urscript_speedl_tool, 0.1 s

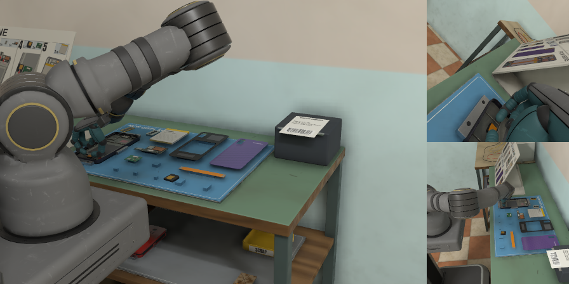R -287 449 1074, -5 100 3, -89 -6 46, 7, tips 14 26 91, 15 53 92, 5 36 62. Base. Camera 1278, -1 36 93, 100 3 0

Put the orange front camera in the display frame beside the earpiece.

speedl(in_tool([0.000, 0.000, 0.000, 0.00, 0.00, 0.00]), a=5)
rq_move(237)
set_thumb([0.000, 0.030, -0.002])
set_index([0.000, 0.000, 0.000])
set_middle([0.000, 0.000, 0.000])
set_base([0.000, 0.000, 0.00])
